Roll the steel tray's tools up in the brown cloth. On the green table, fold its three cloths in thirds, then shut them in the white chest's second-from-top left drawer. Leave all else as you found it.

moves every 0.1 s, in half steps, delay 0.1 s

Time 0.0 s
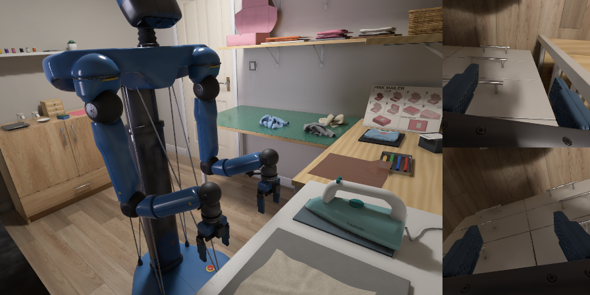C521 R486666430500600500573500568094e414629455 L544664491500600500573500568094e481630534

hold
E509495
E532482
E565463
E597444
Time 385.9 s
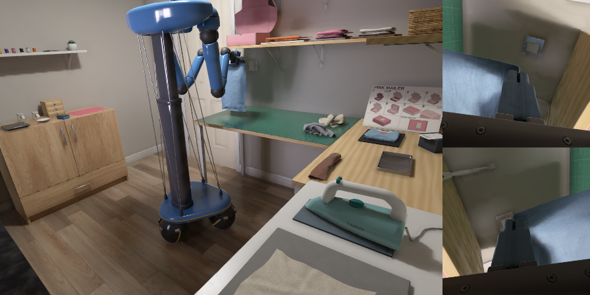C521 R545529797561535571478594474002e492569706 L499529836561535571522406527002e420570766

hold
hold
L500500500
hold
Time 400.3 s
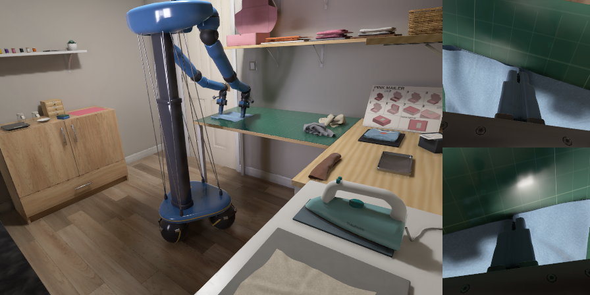C521 R539640788482596479438473427008e514548737 L492641828482596479562528573004e447550793

hold
hold
hold
R512496514506500495500 L512494514506500495500
R523492527511500491500 L523490527512500490500
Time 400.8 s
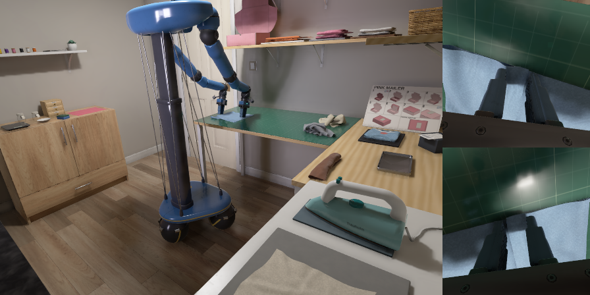C521 R539640788482596479438473427028e514548737 L492641828482596479562528573028e448550793

R529488533514500488500 L529490533515500487500
R531486536515500487500 L531490536515500487500
R537486540520500483500 L537486542520500483500
R542482546526500478500 L542482546526500478500
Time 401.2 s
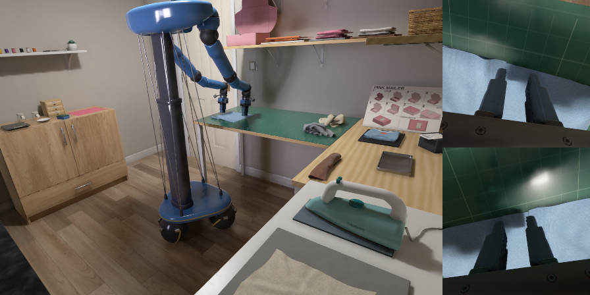C521 R545638794491599488436485425028e514548737 L498638835491599488564515575028e447550793

R545482546527500477500 L543480547527500477500
R545480546527500477500 L543478547527500477500
R546478547529500475500 L545478549530500477500
R542480546526500478500 L542480546527500479500
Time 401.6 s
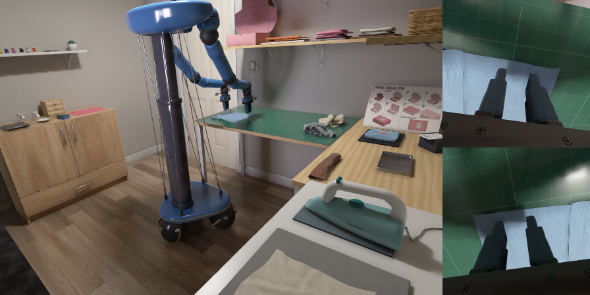C521 R556634806510599511436515425028e512553733 L508634847510599511564485575028e444554790

R528486529517500486500 L526486527517500486500
L509494511
L500500500
hold
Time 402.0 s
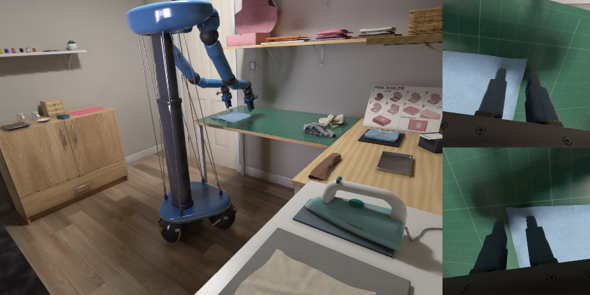C521 R561631811518596521438528427028e512553732 L513631852518596521562472573028e444554789

hold
hold
hold
hold
R500498500e499514496 L500498500e499514498
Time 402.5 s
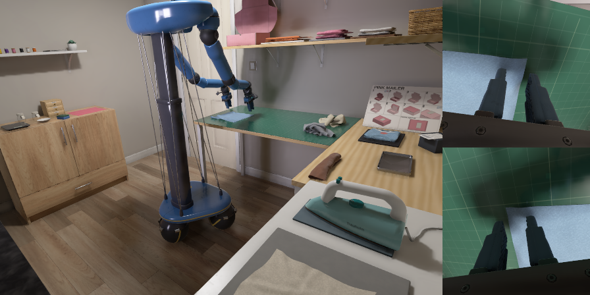C521 R561631811518596521438528427028e511553732 L513631852518596521562472573028e444554789

Re498524494 Le496524498
Re498530494 Le495528497
Re498530494 Le495530497
Re498534494 Le495534497
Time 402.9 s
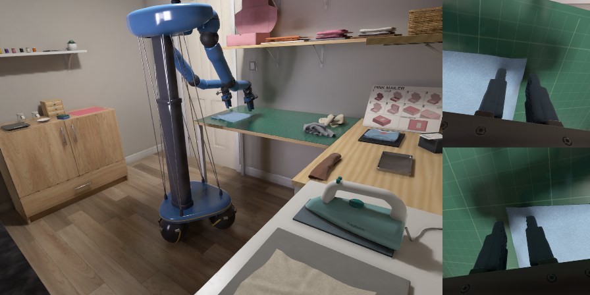C521 R561631811518596521438528427028e511558731 L513631852518596521562472573028e443558789

Re498538494 Le496538498
Re498542494 Le497540497
Re499542496 Le497542497
Re499542498 Le499542498
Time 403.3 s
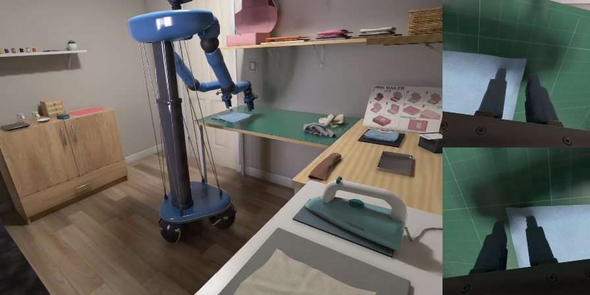C521 R561631811518596521438528427028e510566730 L513631852518596521562472573028e442567788

Re500542500 Le500542500
Re500542500 Le500540500
Re501540502 Le501540502
Re501538502 Le501538502
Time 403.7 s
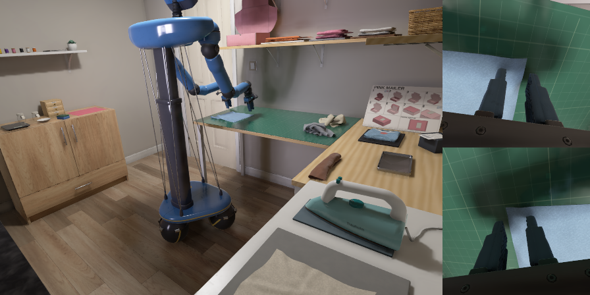C521 R561631811518596521438528427028e510578729 L513631852518596521562472573028e442578787

Re503538503 Le503536503
Re503536503 Le504536505
Re504536505 Le504536505
Re504532505 Le504532505
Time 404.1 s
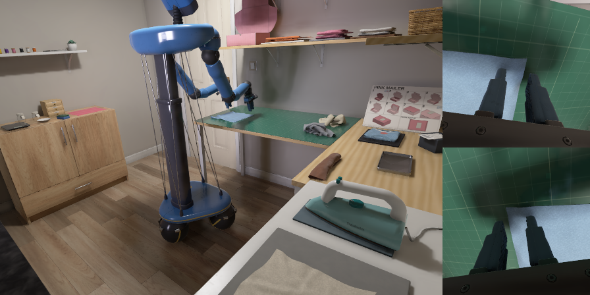C521 R561631811518596521438528427028e510586730 L513631852518596521562472573028e442586788

Re503526503 L500500500e504526505
Re503520503 Le503520503
Re503516503 Le503516503
R499502498 L500500500
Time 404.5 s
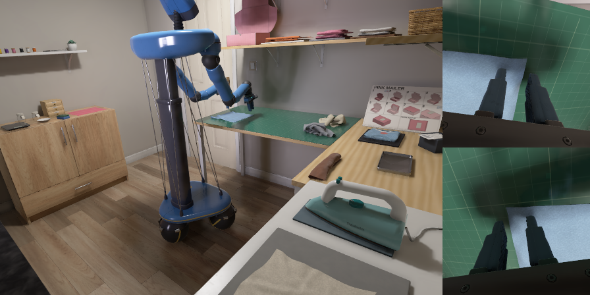C521 R561631811518596521438528427028e511590731 L513631852518596521562472573028e443591788

Re501508502 Le501506502
hold
R500500500
hold
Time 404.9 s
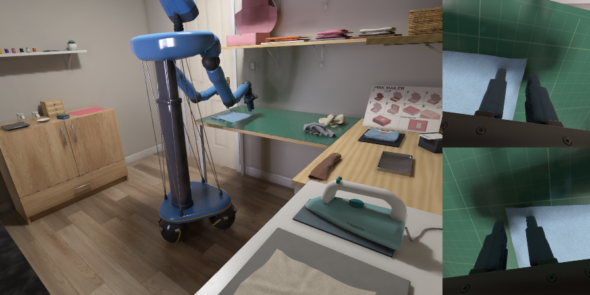C521 R561631811518596521438528427028e511592731 L513631852518596521562472573028e443592789

hold
R502512506491500508500 L504512505491500508500
R508522512483500514500 L508522509483500514500
R512524514480500517500 L512524514480500517500
R512526514480500517500 L512526514480500517500
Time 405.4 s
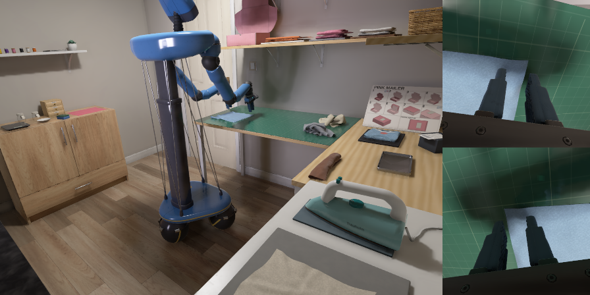C521 R562634813512599513436517425028e516584738 L514634853511599513564483575028e449585795

R509522513482500516500 L510522512482500516500
R506518510483500514500 L506518510483500514500
R504518505489500509500 L502518506489500509500
R500518500495500504500 L501520502494500502500
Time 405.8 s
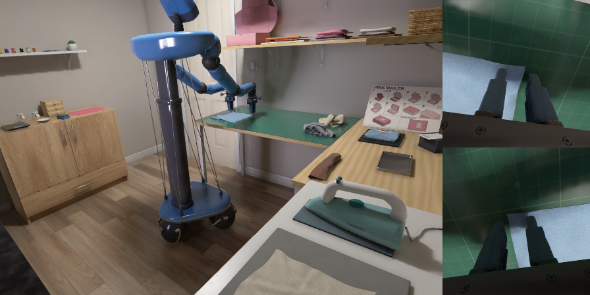C521 R564639816500600499435499424028e523569748 L516639856499600500565500576028e458571803

R497520497 L499520498
R499518498 L499516498
R500514500 L499514498
hold
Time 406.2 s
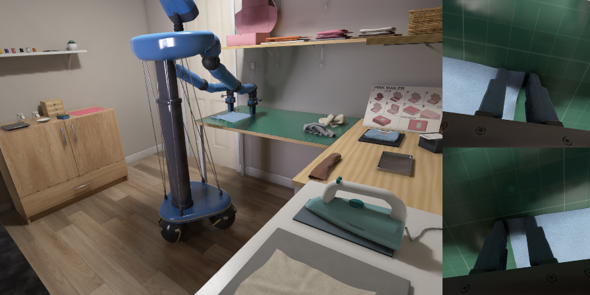C521 R564643815499600498435498424028e524568749 L516643856499600498565502576028e458569804

hold
hold
R500502500500500500487 L500502500500500500487
hold
hold
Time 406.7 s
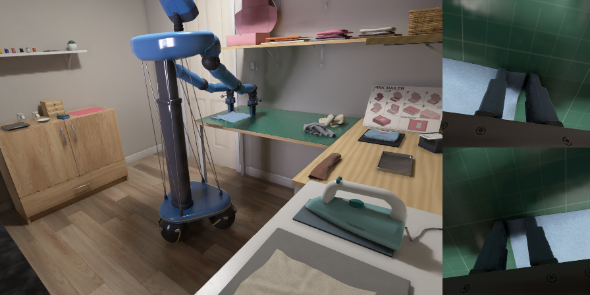C521 R564643815499600498435498424028e524567750 L516644856499600498565502576028e459569805

hold
hold
hold
R499502498500500500492 L500504500500500500492
